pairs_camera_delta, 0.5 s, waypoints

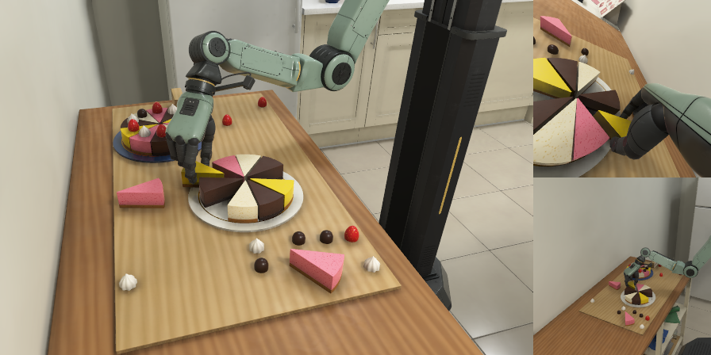R -150 -18 991, -1 84 54, -34 51 -79, 23, tips 19 27 148, 20 86 150, 8 53 80, -14 50 71. Base. Camera 579, 1 -84 -55

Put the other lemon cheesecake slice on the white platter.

position x=-24 y=-44 z=+12 grip=+11 thumb thumb_x=+0 thumb_y=-8 thumb_z=+0 index index_x=-1 index_y=+8 index_z=+0 middle middle_x=+0 middle_y=+0 middle_z=+9 ring ring_x=+1 ring_y=-2 ring_z=+8 | base forward=+0 left=+0 turn_left=+0.0
